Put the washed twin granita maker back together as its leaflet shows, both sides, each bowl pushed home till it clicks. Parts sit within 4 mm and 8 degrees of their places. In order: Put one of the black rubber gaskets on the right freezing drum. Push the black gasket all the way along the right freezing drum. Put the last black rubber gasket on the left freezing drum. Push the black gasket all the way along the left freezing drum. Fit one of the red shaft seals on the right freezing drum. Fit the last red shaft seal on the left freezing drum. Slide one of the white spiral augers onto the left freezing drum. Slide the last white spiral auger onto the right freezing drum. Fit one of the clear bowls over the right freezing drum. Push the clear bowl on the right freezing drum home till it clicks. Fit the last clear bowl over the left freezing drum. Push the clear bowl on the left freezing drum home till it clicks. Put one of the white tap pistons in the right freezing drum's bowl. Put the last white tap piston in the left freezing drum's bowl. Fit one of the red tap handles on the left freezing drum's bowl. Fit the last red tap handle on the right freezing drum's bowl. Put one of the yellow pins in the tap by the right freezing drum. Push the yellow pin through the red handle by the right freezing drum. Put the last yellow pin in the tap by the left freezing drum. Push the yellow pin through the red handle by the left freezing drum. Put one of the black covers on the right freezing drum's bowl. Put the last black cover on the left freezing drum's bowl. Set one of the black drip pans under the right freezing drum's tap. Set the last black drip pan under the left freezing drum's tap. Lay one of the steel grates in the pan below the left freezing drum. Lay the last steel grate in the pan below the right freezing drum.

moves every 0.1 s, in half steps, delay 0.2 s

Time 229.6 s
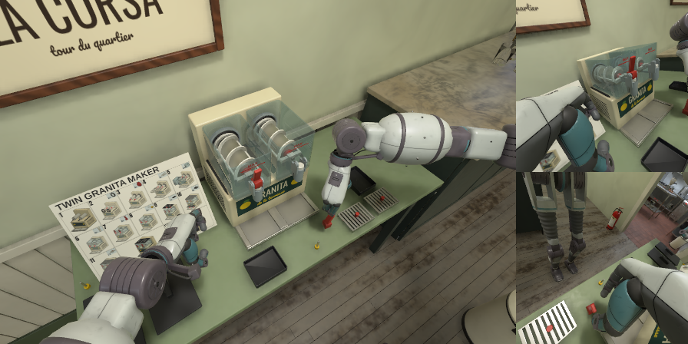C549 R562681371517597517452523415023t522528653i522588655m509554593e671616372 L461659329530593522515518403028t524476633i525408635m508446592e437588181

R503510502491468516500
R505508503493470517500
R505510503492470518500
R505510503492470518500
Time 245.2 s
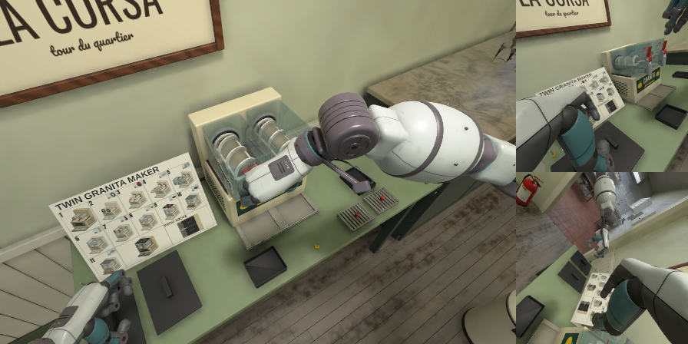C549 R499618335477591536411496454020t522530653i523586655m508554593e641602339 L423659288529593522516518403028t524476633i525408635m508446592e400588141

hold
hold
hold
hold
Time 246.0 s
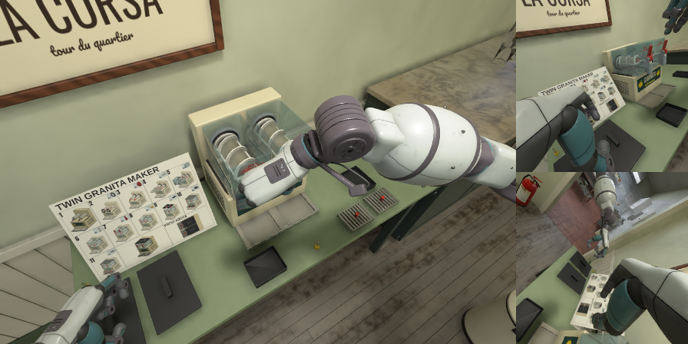C549 R497618333477591535411495454020t522530653i523586655m508554593e639602336 L421660287529593522516518403028t524476633i525408635m508446592e398588139

R502516501498500499500e499516502 L503516499498500499500e499510502
R500536500497500498500e497538505 L503534495497500498500e496520503
R499552497e494560510 L504552493e494530503
R498552499e493566512 L501552498e491534504
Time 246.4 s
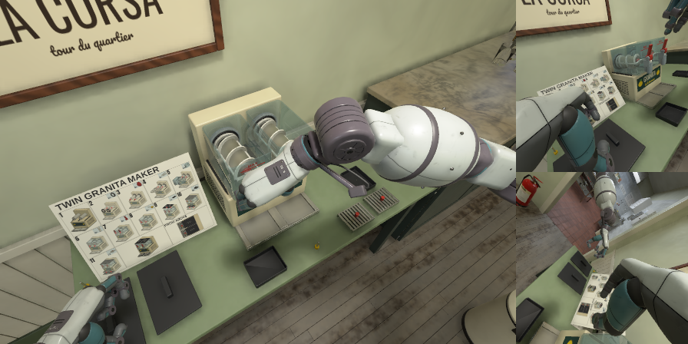C549 R497619334477591535411495454020t522530653i523586655m508554593e639603336 L421660287529593522516517403028t524476633i525408635m508446592e398589139

R500556500500500500500e494568510 L500556500500500500500e493540505
R500546500e493562512 L499546502e491536504
R500540500e493558512 L499540502e491534504
R500536500e493556512 L499536502e492530502
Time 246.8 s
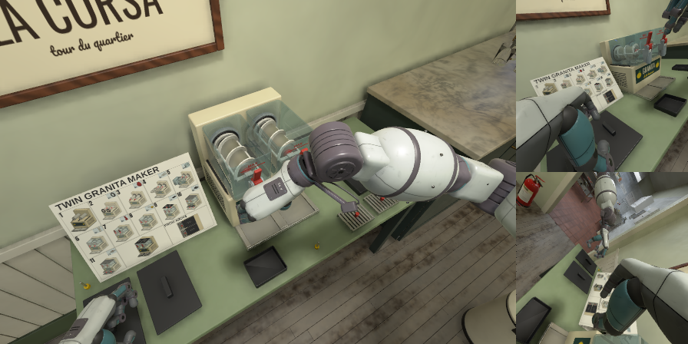C549 R497633333478592533411495454020t522530653i523586655m508554593e638617338 L422675285530593519516515402028t524476633i525408635m508446592e397597139

R498536499e491554511 L499536502e492530502
R500532500502500501500e491550511 L499532502502500501500e492528502
R500534500e494550510 L498534503e492530502
R500536500e492552509 L499536502503500499500e494532503
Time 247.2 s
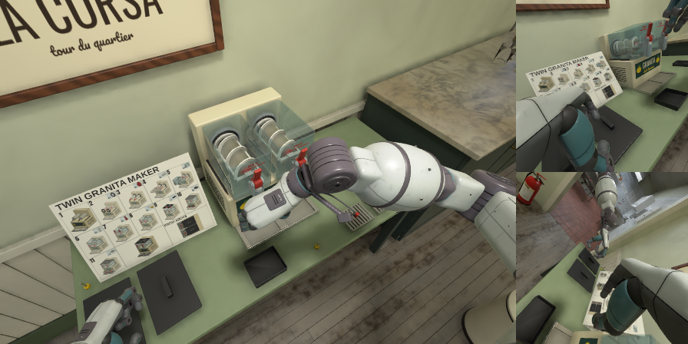C549 R497641333478591534411495454020t522530653i523586655m508554593e636629340 L422683286530593520516516403028t524476633i525408635m508446592e395604140

R499534502502500501500e492550509 L498534503e495532502
R499526502e491546511 L499528502502500501500e495526502
R499516502502500501500e491534511 L498514503e495516502
R500502500
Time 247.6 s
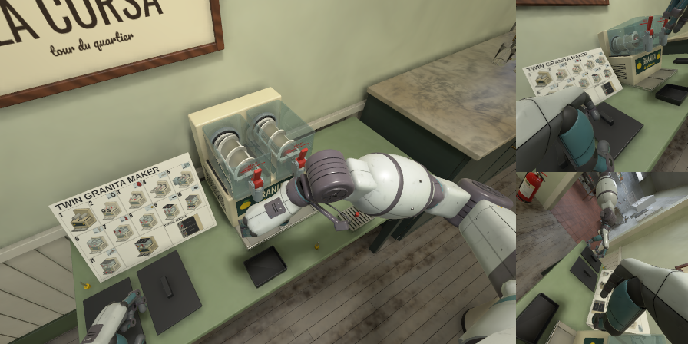C549 R497648333477591534411495454020t522530653i523586655m508554593e635640343 L421689286530593521516517403028t524476633i525408635m508446592e393611141

R500498500 L499498502
hold
hold
hold
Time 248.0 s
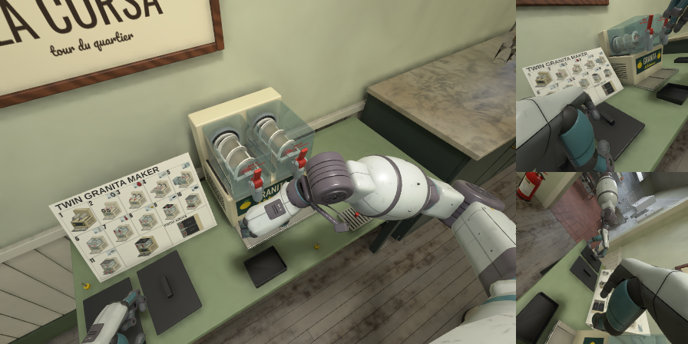C549 R497649333477591535411495454020t522530653i523586655m508554593e634644344 L421690287529593522516518403028t524476633i525408635m508446592e392612141

hold
R509506505493504501500i500498500 L510486515503498499500
R520510509483510502500t500503500i501495500 L521470532
R531514515476514502500t500504500 L533454548502496497500
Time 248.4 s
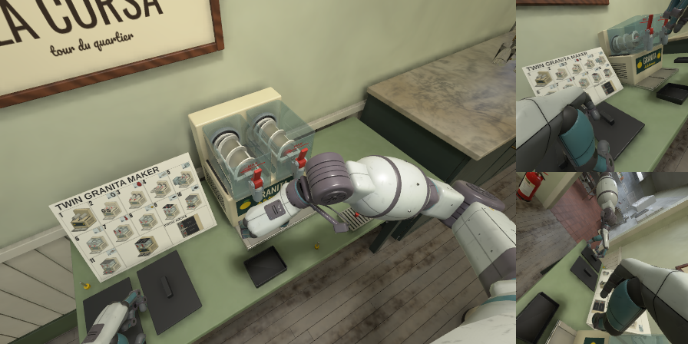C549 R497649333477591535411495454020t522530653i523586655m508554593e634644344 L421691287529593522516518403028t524476633i525408635m508446592e393613141

R536518518470516504500 L538442558502496497500
R537520521468518505500t500499500 L542436565504496497500
R538520522468518505500t500503500i500495499m500500499 L541436566504496497500
R539520520468518505500t499500500i500499500m500500501 L541438566505494496500
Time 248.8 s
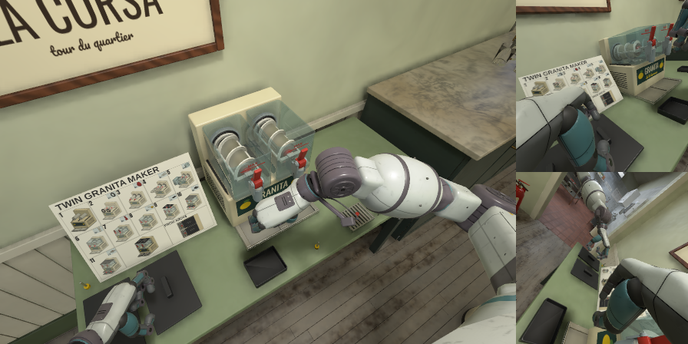C549 R504652336478596519407485466014t522533653i524582655m508554593e643643340 L428680298531592525519519404028t524476633i525408635m508446592e394625145

R541522521466518504500m500500501 L542436567506496497500
R541524521466518504500t500505499i500496499m500500499 L542436567505496498500
R538526522468518505500t500501500i499501500m500500499 L542436567505496498500
R539528520468520505500i500499500 L542436565505496498500
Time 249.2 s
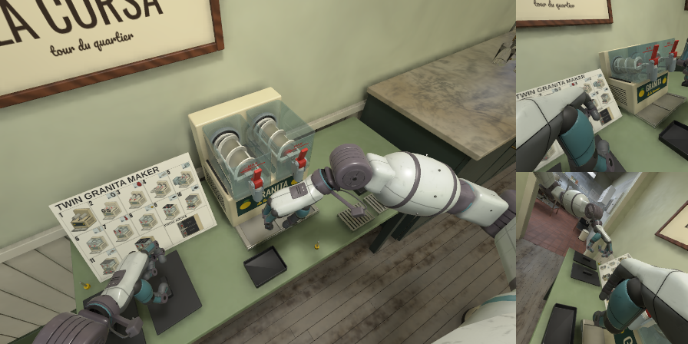C549 R512657339477597498404477484013t521534653i524580655m508554593e656639333 L437666313532590529523522405028t524476633i525408635m508446592e396642160

R541530521468520505500t500499501i500503501m500500501 L542436565506498501500
R541532521468518505500 L542436567506498501500
R541534521468518505500 L542436567506498501500
R541536521466518504500 L542436567506498501500
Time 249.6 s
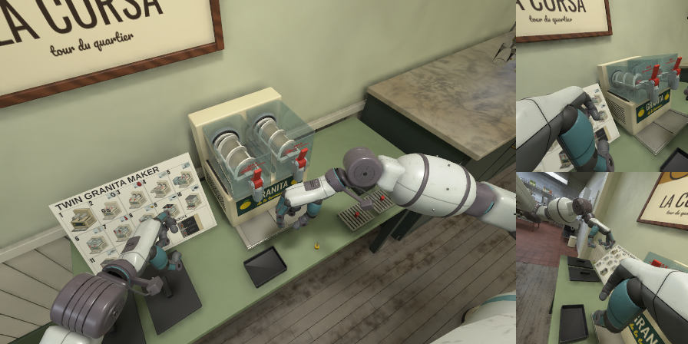C549 R521663343472594478404472504012t521535653i524580655m508554593e667635325 L446652327532589533525526407028t524476633i525408635m508446592e398654181

R542538519466518504500 L542436565506498501500
R540542518468518505500 L542436565508496502500
R540546518469520503500 L543434566509496505500
R542548519469520503500 L543434566509498505500
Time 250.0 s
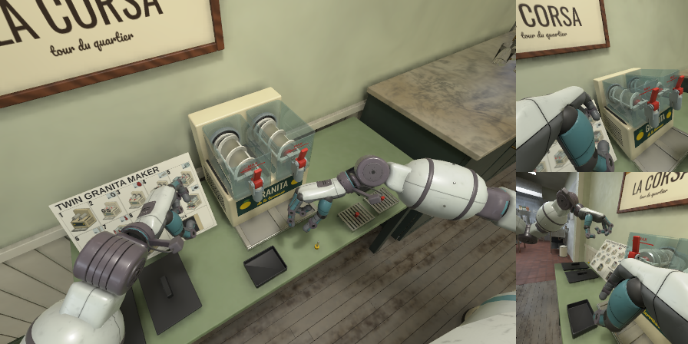C549 R528669346466586462406473521012t521535653i524581655m508554593e674632319 L454639340531588537526529408028t524476633i525408635m508446592e400658205

R542548519466518504500 L542436567509498505500
R542552519468518505500 L542438565509496505500e520480599
R542554519469518503500 L539442561507496504500
R543556517469518503500 L531452547507498504500
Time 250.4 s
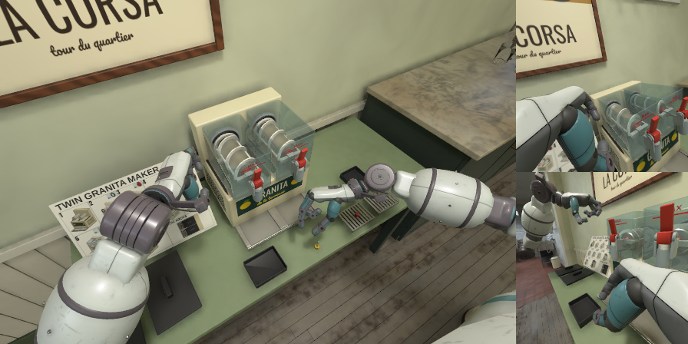C549 R537679350457572445412479542012t521535653i524581655m508554593e679632312 L464624356527586543527536411028t524476633i525408635m508446592e405657228

R540558518466518504500 L523466533505498503500
R541558516466520504500 L512482516
R541558516469520503500e501524473
R540556515469518503500e499522477
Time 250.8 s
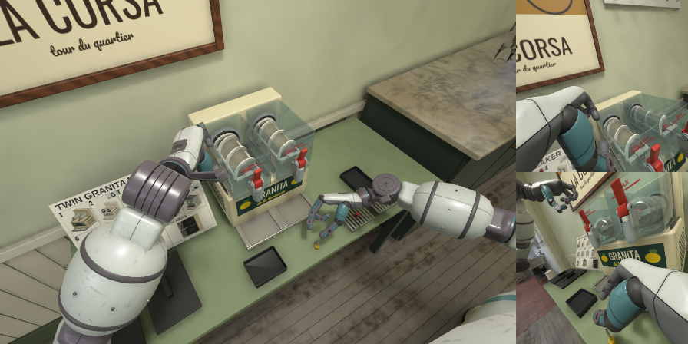C549 R545689353448558437418488556012t521535653i524581655m508554593e681638305 L470615365525585546528540413028t524476633i525408635m508446592e409652244

R538552514470516504500
R530544512476514502500
R521532507484510500500
R511516504491504500500
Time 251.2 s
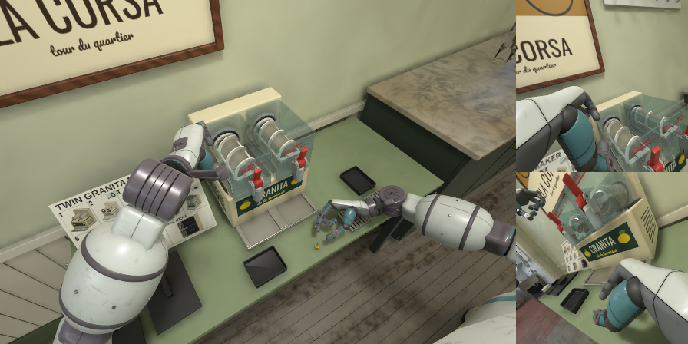C549 R554701357437539433428502569012t521535653i524581655m508554593e681643299 L470614366524585547528540413028t524476633i525408635m508446592e409652245

hold
hold
hold
hold
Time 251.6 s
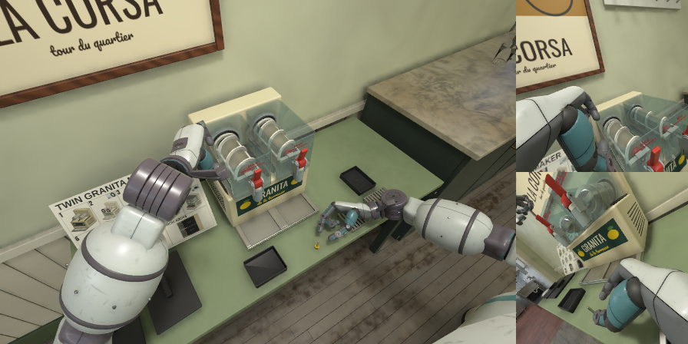C549 R556704358435535433430506571012t521535653i524581655m508554593e680646298 L470614366524585547528540413028t524476633i525408635m508446592e409652245

hold
hold
L501500503
hold
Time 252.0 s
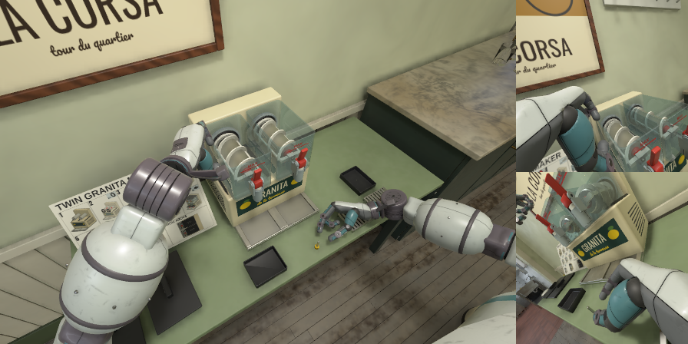C549 R556704358435535433430506571012t521535653i524581655m508554593e680646298 L470614366524585547528540413028t524476633i525408635m508446592e409652245

hold
hold
hold
hold
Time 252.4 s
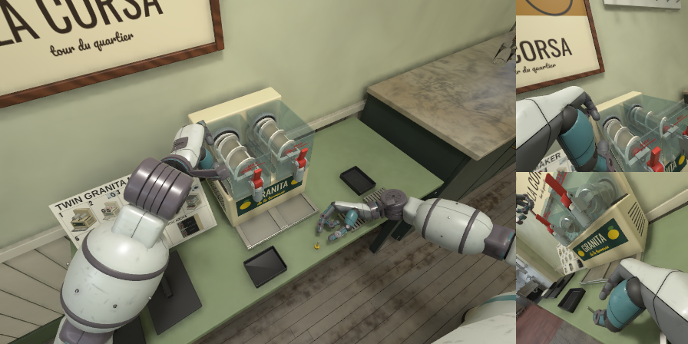C549 R556704358435535433430506571012t521535653i524581655m508554593e680646298 L470614366524585547528540413028t524476633i525408635m508446592e409652246

hold
R490510490500502500500
R480518479
R474522474
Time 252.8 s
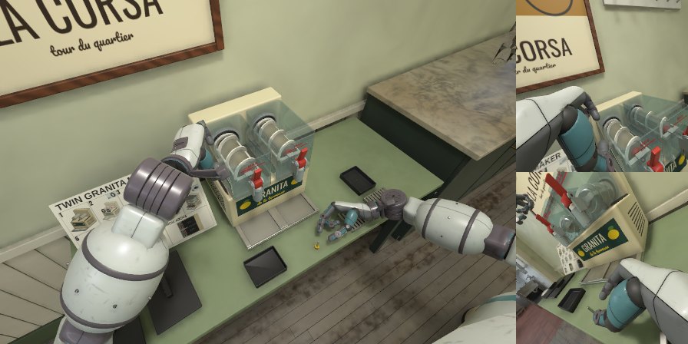C549 R556704358435535433430506571012t521535653i524581655m508554593e680646298 L470614366524585547528540413028t524476633i525408635m508446592e409652246

R474520474
R479520477
R484514484e496508500
R491508492
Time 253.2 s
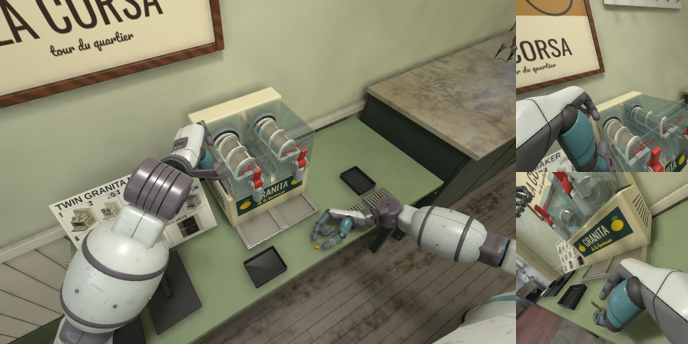C549 R551709352434535433430506572012t521535653i524581655m508554593e679649296 L470614366524585547528540413028t524476633i525408635m508446592e409652246

hold
hold
Rt500503500i500497500
Rt500506500i500494500
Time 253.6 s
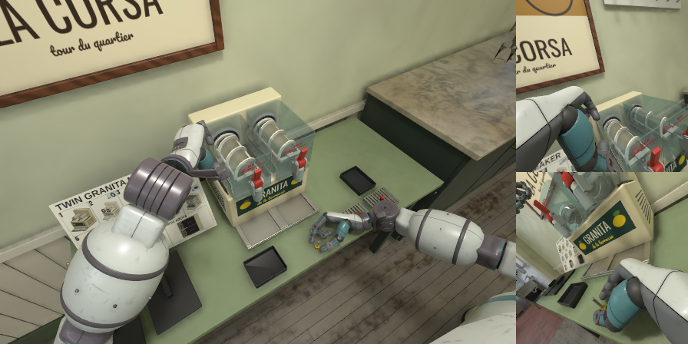C549 R549710351434535433430506572012t521535653i524581655m508554593e678650296 L470614366524585547528540413028t524476633i525408635m508446592e409652246

Rt500506500i500494500
Rt500505500i501494500
Rt500505500i501494500
Rt500505500i501494500
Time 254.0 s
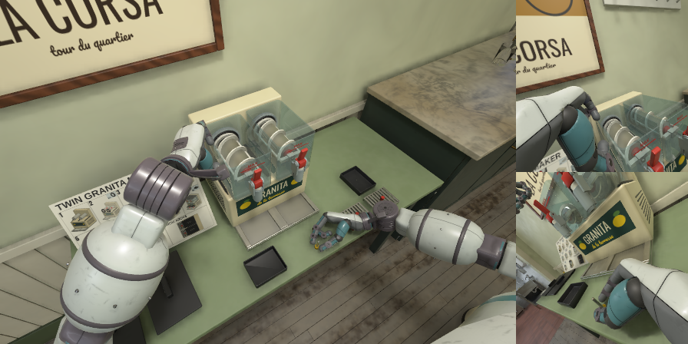C549 R549710351434535433431506572004t522540653i524576655m508554593e678650296 L470614366524585547528540413028t524476633i525408635m508446592e409652246

Rt500505500i501494500
Rt500505500i501494500
Rt500503499i500496499m500500499
Rt500505497i501494497m500500496
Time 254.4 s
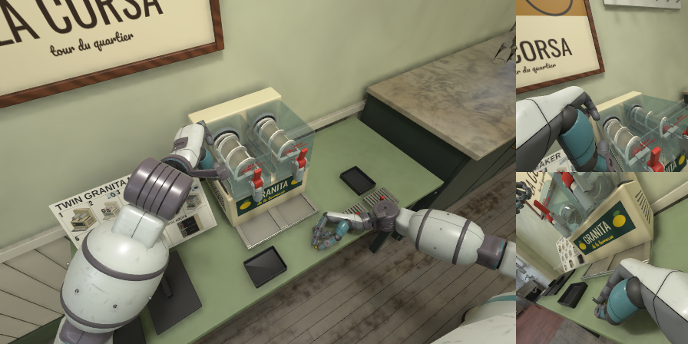C549 R549710351434535433431506572000t522545654i525569656m508554593e678650296 L470614366524585547528540413028t524476633i525408635m508446592e409652246

Rt500505498i500497498
Rt501505498i500500499m500500496
Ri500501499m500500496
R501502498i500501499
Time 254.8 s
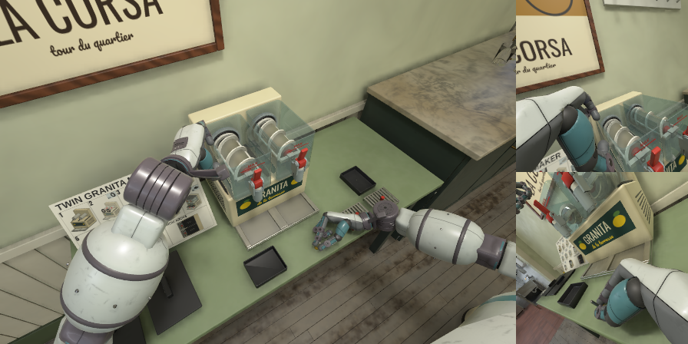C549 R549710351434535433431506572000t521543654i525565655m508554589e678650296 L470614366524585547528540413028t524476633i525408635m508446592e409652246

R501500498t501507498i500501499
R500494500
R500486500
R500482500
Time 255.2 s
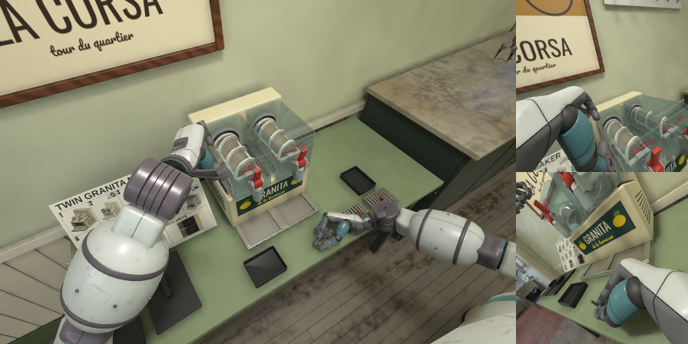C549 R549710351434535433431506572000t522543654i525565655m508554586e678650296 L470614366524585547528540413028t524476633i525408635m508446592e409652246

R500480500
R500474500
R500472500
R500482500
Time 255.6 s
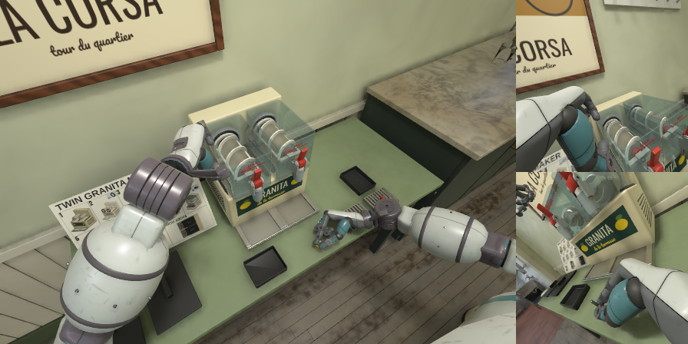C549 R549707351434535433431506572000t522543654i525565655m508554586e680648296 L470614366524585547528540413028t524476633i525408635m508446592e409652246

R500492500
hold
hold
R500502500
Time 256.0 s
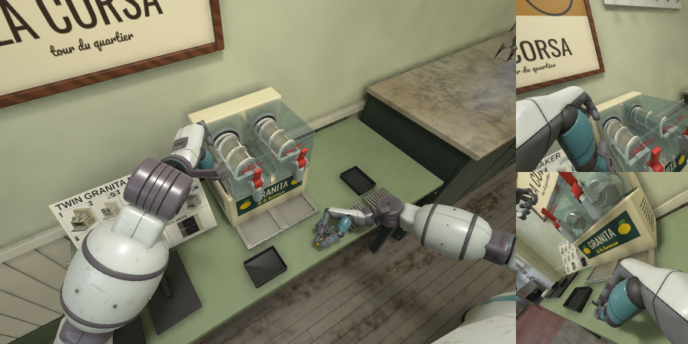C549 R549703351434535433431506572000t522543654i525565655m508554586e681646297 L470614366524585547528540413028t524476633i525408635m508446592e409652246

hold
hold
hold
R502502501
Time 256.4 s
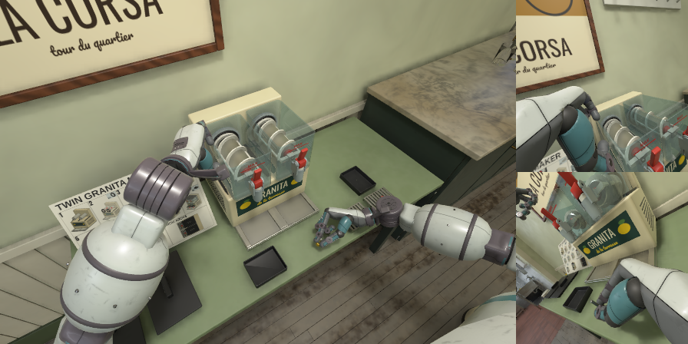C549 R549703351434535433431506572000t522543654i525565655m508554586e681646297 L470614366524585547528540413028t524476633i525408635m508446592e409652246

hold
R500500500
hold
hold
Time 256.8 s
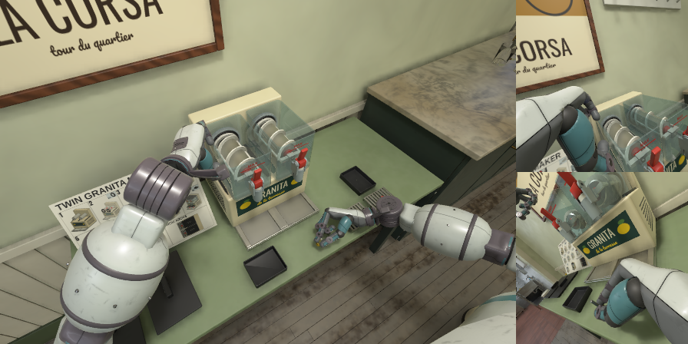C549 R549703351434535433431506572000t522543654i525565655m508554586e681646296 L470614366524585547528540413028t524476633i525408635m508446592e409652246

R499512502495500502500
R500524504488500505500
R500530504484500507500e478534499 L500502500
R499528506484500507500
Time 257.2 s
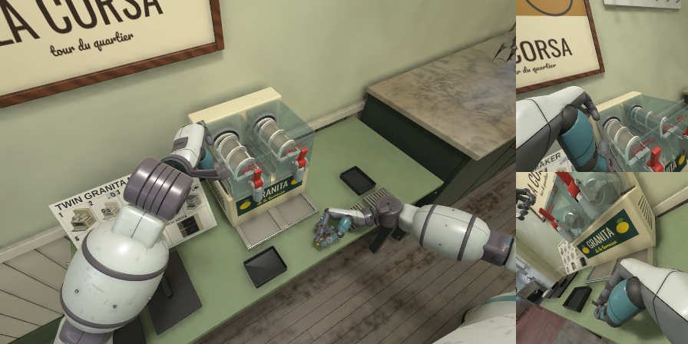C549 R549704351434534433431507572000t522543654i525565655m508554586e680647296 L470614366524585547528540413028t524476633i525408635m508446592e409652246

R498524503
R499516502496500503500t501505499
Rt501502500
R501510498t500499500
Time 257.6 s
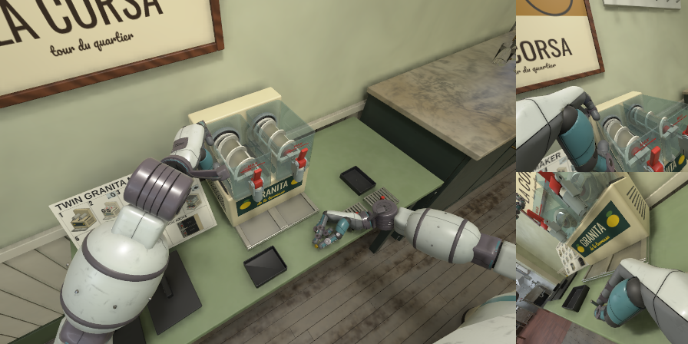C549 R549709352433526431431511571000t521543654i525565655m508554586e677652296 L470614366524585547528540413028t524476633i525408635m508446592e409652246

hold
R501506498495498509500i500503501
Rt500501499i499504501
R500506500t500499499i499506501
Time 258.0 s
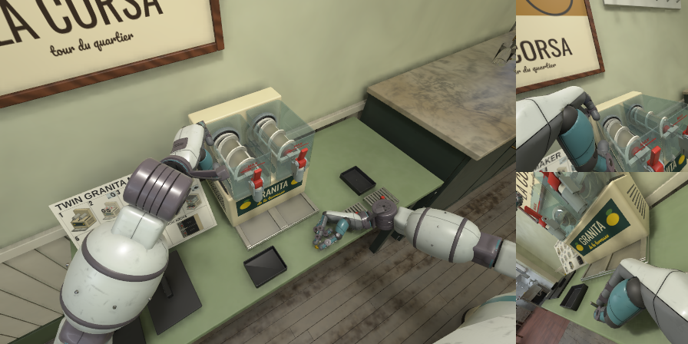C549 R549710352434528431431512571000t521540654i525563655m508554586e677651297 L470614366524585547528540413028t524476633i525408635m508446592e409652245

Rt500494499i498512501m500500502
Rt500490499i498519499m500500504
Rt500490500i497518500m500500505
Rt500495500i499509498m500500504
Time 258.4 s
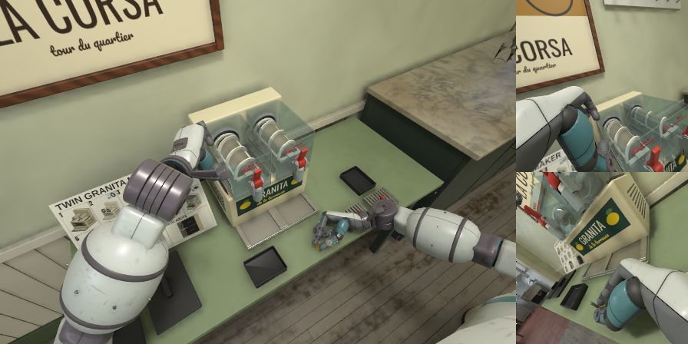C549 R549710352434528430430512571001t521538653i525566655m508554586e677651297 L470614366524585547528540413028t524476633i525408635m508446592e409652246

Rt500500501i500502499m500500503
Rt500502501
Rt500503500i500499500
Rt500503500
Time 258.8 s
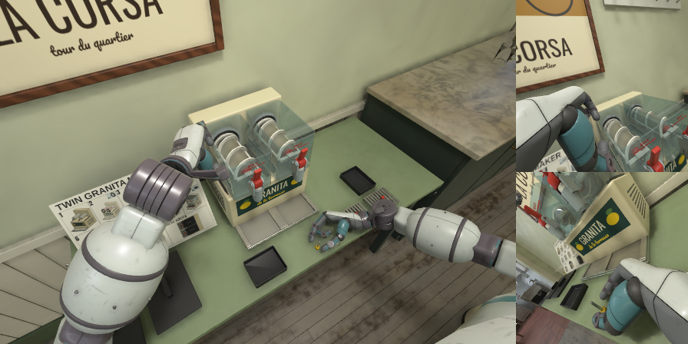C549 R549710352434528430430512571017t521530653i523581655m508554592e677651297 L470614366524585547528540413028t524476633i525408635m508446592e409652246

Rt500503499
Rt500503500
hold
hold
